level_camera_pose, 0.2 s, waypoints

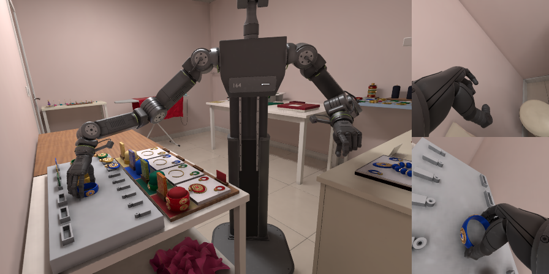R -428 364 716, 1 100 0, -3 0 -100, 70, tips 13 -1 104, 18 81 105, 3 81 105, -10 76 102, -23 77 91. L 387 255 631, -10 93 -36, 26 37 89, 32, tips 13 -9 91, 13 -70 92, 6 -37 62, -8 -34 55, -18 -33 49. Base. Camera 378, -1 27 96, 100 5 0
R393591429501600500497500400070t500500500i500500500m500500500r500500500l500500500 L597564408490593464526537589032t500500500i500500500m500500500r500500500l500500500 B500500500

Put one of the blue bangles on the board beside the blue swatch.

R393590429501600500497500400054t500518501i500490501m500495500r500498500l500499500 L597564408490593464526537589031t500500501r500499500
